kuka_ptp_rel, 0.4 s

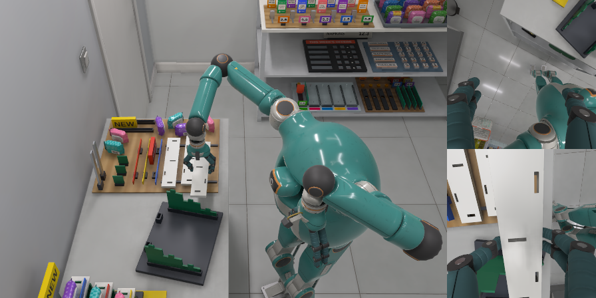R joints 88 91 -86 126 98 -74 -102, 344 -314 156, -3 1 -100, -90 44 3, 54, tips 0 -36 145, 12 36 146, -12 36 147. L joints 169 90 -118 101 -45 115 -48, 279 323 522, 0 0 -100, 0 -100 0, 126, tips 0 75 145, 12 -74 147, -12 -74 147. Torso joints 486. Base. Camera 721 831 1543, -26 -63 -73, -92 40 -1

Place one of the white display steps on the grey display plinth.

R: PTP_REL {A1 5.51, A2 -18.52, A3 0.01, A4 -5.78, A5 0.16, A6 -1.51, A7 17.66}
R: GRIP(39.5)
